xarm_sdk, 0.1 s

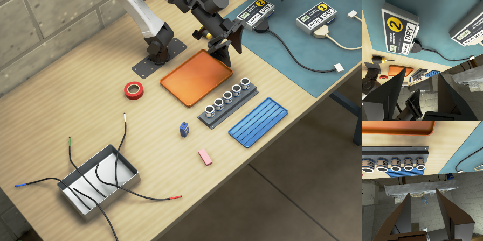R 330 -209 142, 74 17 -65, -25 97 -3, 60. L 220 73 129, 32 -51 -80, 93 31 17, 75. Camera 1232 -1024 1538, -49 32 -81, 66 75 -10
right.set_servo_cartesian([330.0, -209.3, 142.1, -177.5, 49.4, -163.6])
right.set_gripper_position(675)
left.set_servo_cartesian([219.9, 72.7, 128.5, 167.9, 35.0, 101.4])
left.set_gripper_position(850)

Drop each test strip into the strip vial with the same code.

right.set_servo_cartesian([328.4, -209.5, 144.6, -177.5, 48.8, -163.5])
